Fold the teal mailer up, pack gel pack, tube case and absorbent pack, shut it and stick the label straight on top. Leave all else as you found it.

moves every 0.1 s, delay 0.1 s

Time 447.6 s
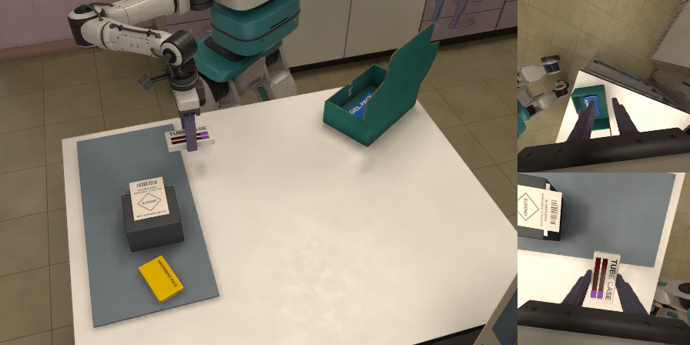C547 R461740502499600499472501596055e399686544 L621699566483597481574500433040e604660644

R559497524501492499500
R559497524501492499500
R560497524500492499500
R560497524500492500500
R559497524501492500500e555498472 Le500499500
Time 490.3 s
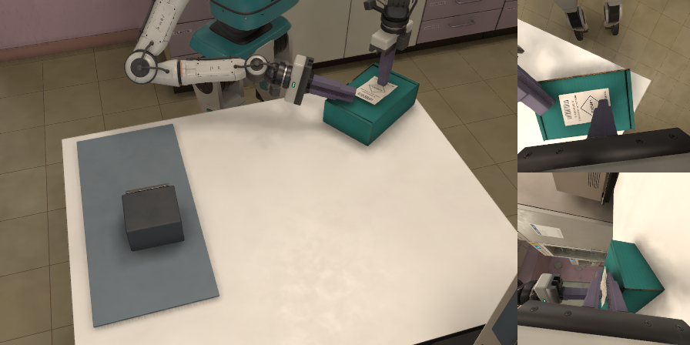C547 R564735538596517479483598504013e424720550 L587740558500600500567500574000e596648628

R469461466 L483485481
R471464469500500500500 L475492473e475504477
R484478481 L478504477e477508479
R495492494 L488512487
L496514495
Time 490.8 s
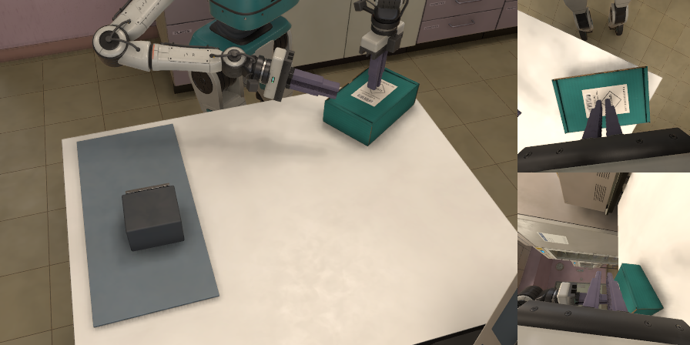C547 R550719523596518480482598504013e411697540 L578736548500600500567499574019e587649620

L500511499
L500506500
hold
R501501499
hold
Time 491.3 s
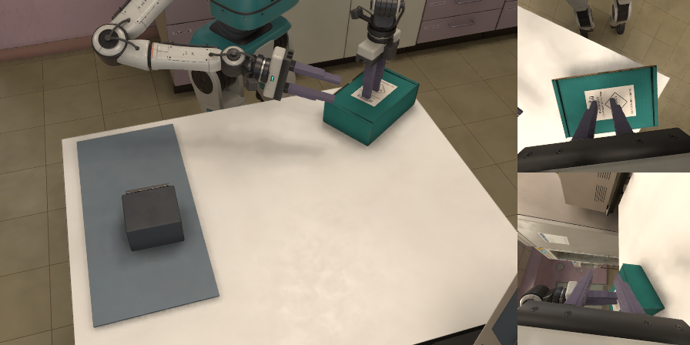C547 R550719523596518479483598504050e411697541 L577740547500600500567500575030e586652619

hold
hold
L504480502500501501500
L509458507499502502515
L522454517496504503500e524470529
L532464527495506504527e533475542
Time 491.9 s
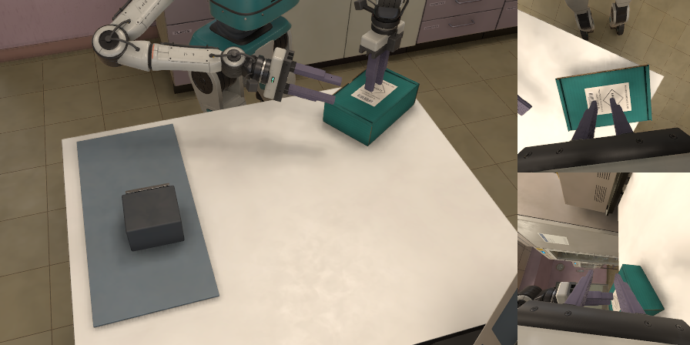C547 R550719523596518479483598504050e411697541 L579732548499600499568501574030e589647622

L539470532494507505500e537484549
L540474532494507506519e534492550
L537477530494507505500e527495546
L532480526495506505500e520499539
L521486517497504503500e511500525
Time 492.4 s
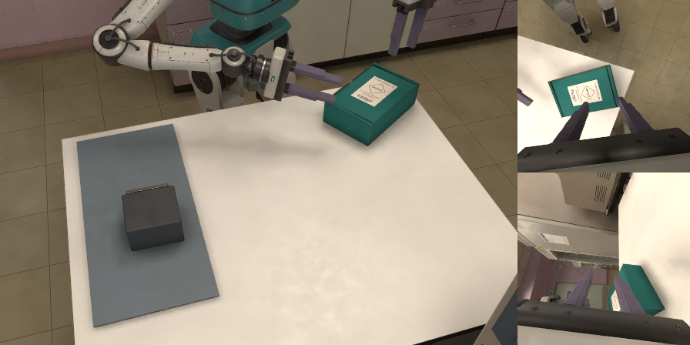C547 R550719523596518479483598504050e411697541 L598715564490599487576516564070e606639647

L511493509499502501500
L504497504
L502499502
hold
hold
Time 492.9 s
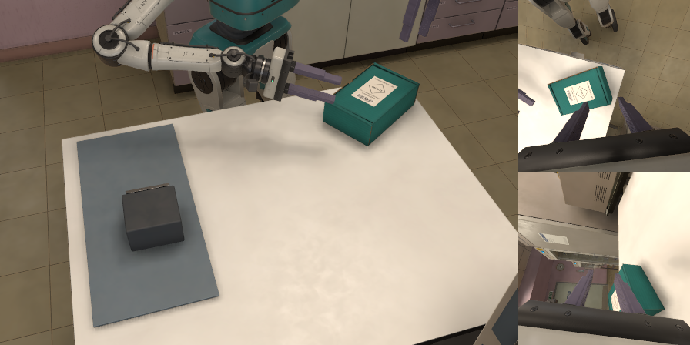C547 R550719523596518479483598504050e411697541 L604711569486598485578520560070e610639654

hold
hold
hold
hold
hold
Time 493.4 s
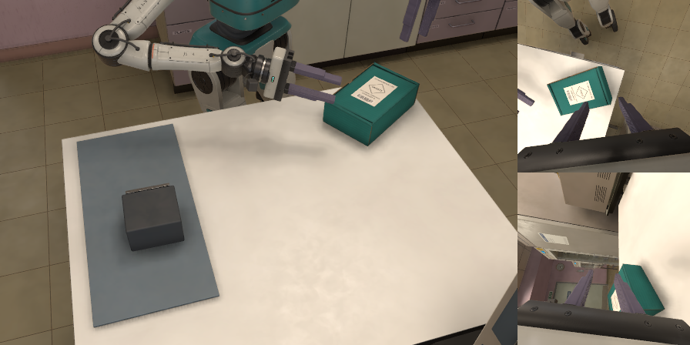C547 R550719523596518479483598504050e411697541 L605711569487598485578520560070e610639654

hold
hold
hold
hold
hold
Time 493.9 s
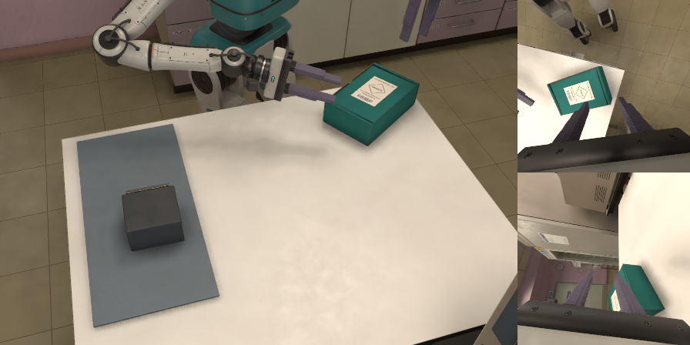C547 R550719523596518479483598504050e411697541 L605711569487598485577520560070e610639654

done
